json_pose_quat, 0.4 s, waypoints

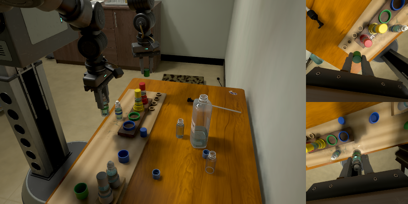R 422 -157 159, 1 1 -100, 0 -100 -1, 29. L 485 118 162, 0 0 -100, -86 -50 0, 25. Base. Camera 794 -728 590, -26 79 -55, 95 31 -2
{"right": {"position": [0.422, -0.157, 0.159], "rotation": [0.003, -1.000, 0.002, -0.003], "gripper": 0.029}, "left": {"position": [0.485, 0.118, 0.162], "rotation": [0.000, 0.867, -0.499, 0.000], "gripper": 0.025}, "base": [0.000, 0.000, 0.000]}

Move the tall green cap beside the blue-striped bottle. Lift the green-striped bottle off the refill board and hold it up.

{"right": {"position": [0.422, -0.163, 0.170], "rotation": [0.002, -1.000, 0.002, -0.001], "gripper": 0.024}, "left": {"position": [0.434, 0.040, 0.157], "rotation": [-0.002, 0.919, -0.393, -0.001], "gripper": 0.010}}
